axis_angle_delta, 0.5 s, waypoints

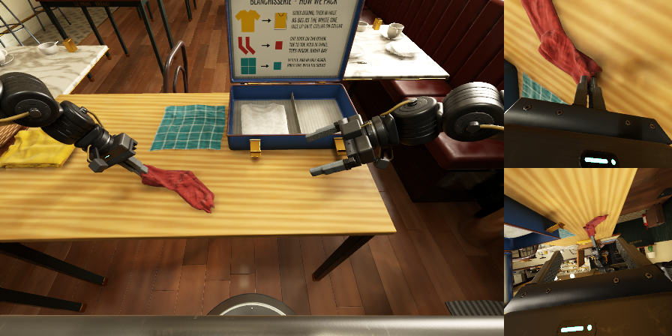R 475 -148 167, 6 85 -53, -100 7 0, 100. L 510 327 52, 7 -38 -92, -18 91 -39, 5. Base. Head 0 52. Camera 125 1 559, 61 0 -79, 0 -100 0

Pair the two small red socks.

right position: 0.0 -0.1 0.0
left position: -0.4 1.2 -1.6; rotation: -0.25 -0.01 0.97 4.8; gripper: 0.4
base: 0.0 0.0 0.0
